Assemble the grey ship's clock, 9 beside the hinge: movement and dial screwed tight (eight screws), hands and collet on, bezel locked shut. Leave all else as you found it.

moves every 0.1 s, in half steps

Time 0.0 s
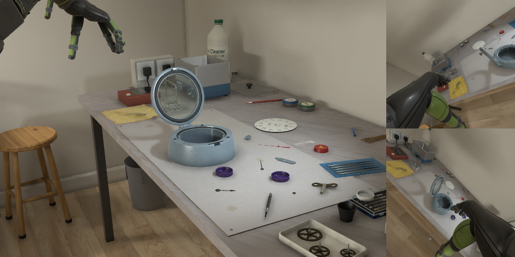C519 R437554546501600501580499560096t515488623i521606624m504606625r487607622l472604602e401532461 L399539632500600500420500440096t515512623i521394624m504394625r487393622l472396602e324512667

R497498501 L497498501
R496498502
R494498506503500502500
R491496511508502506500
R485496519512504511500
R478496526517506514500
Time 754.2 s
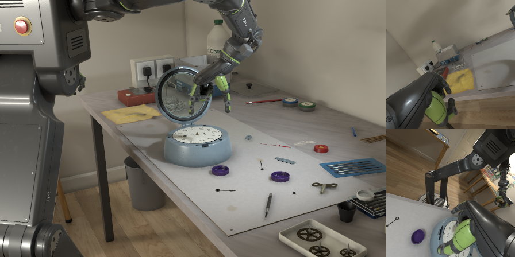C519 R509599555499600499400499498057t515498625i515596625m507544574r490540566l478539560e507513507 L398611659536593508435531431003t517466607i518440607m506457574r490460566l479461559e288549636

B470471428
B469470425
B470471427
B471472429
B474475435
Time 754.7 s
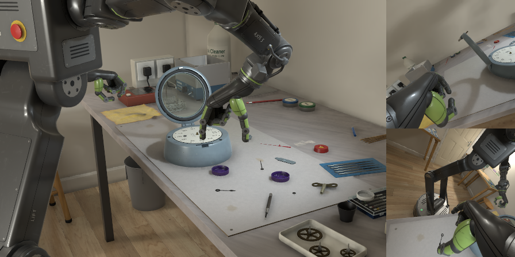C519 R514599502499600500403499525057t515498625i515596625m507544574r490540566l478539560e500513457 L436611632537593497418531451003t517466607i518440607m506457574r490460566l479461559e324549641

B477478443
B481481454
B487486467
B492492480
hold
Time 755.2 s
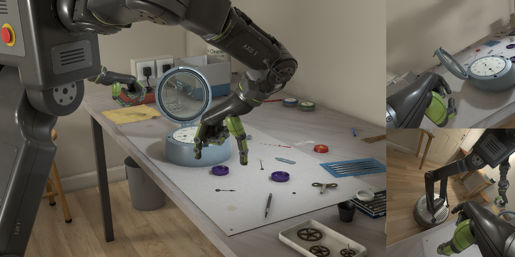C519 R511599476499600500407499538057t515498625i515596625m507544574r490540566l478539560e489513430 L451611616536593493413531463003t517466607i518440607m506457574r490460566l479461559e344549639

hold
hold
hold
hold
hold
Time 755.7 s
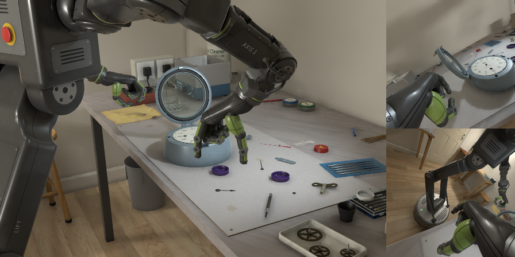C519 R511599477499600500407499538057t515498625i515596625m507544574r490540566l478539560e489513430 L451611617536593493413531463003t517466607i518440607m506457574r490460566l479461559e344549639

hold
hold
hold
hold
Rt500498500i500501500
Rt500495500i500505500
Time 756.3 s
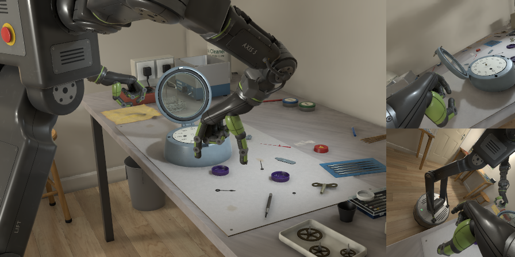C519 R511599477499600500407499538058t515497625i515597625m507544574r490540566l478539560e489513430 L451611617536593493413531463003t517466607i518440607m506457574r490460566l479461559e344549639

Rt500492499i500507499
Rt500493498i500507498
hold
hold
hold
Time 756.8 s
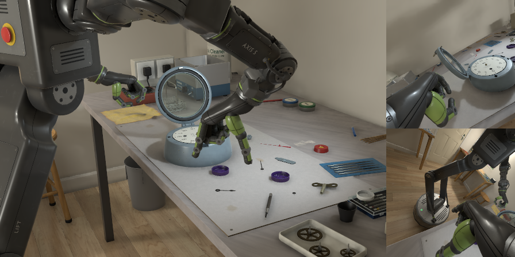C519 R511599477499600500407499538070t515488623i515602625m507544574r490540566l478539560e489513430 L451611616536593493413531463003t517466607i518440607m506457574r490460566l479461559e344549639

hold
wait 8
Re497510498
Re489522491
Re488528489
R507502514502508497500t500518502i500488501
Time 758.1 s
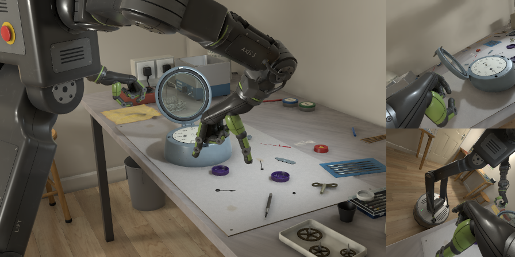C519 R511599477499600500408499538069t515489623i515602625m507544574r490540566l478539560e487516429 L451611616536593493413531463003t517466607i518440607m506457574r490460566l479461559e344549639

R523510537506520492500
R534514554509528489500t500515501i500490500
R535516559509532489500t500504500i500493499
R537516560511532488500t500504500i500498500e514520507
R538516559511532488500i500496500
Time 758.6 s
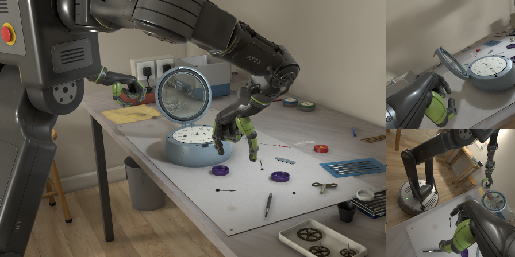C519 R521604492510599507422503562043t515508625i515587626m507544574r490540566l478539560e491520430 L451611617536593493413531463003t517466607i518440607m506457574r490460566l479461559e344549639

R536516558511532488500t501510500i501491500m500500499r500500499l501500499
R536514558511532488500t500501500i500498500m499500500r499500500l501500500
R535514559511532488500t501513499i501488499m500500499r500500499l500500499
R535516559511532488500t500496500i500503500m500500501r500500501l500501500
R535516559510532485500t500495500
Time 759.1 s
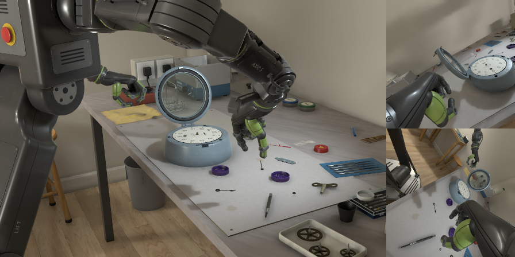C519 R533608508523597511445504583033t515514625i515580626m506543574r490540566l479539559e497523434 L451611617536593493413531463003t517466607i518440607m506457574r490460566l479461559e344549639

R535516559510532485500l500500501
R532516557511532488500
R533518555509532487500r500500499
R528516545506526487500e534504525
R516512530505518489500e521502519
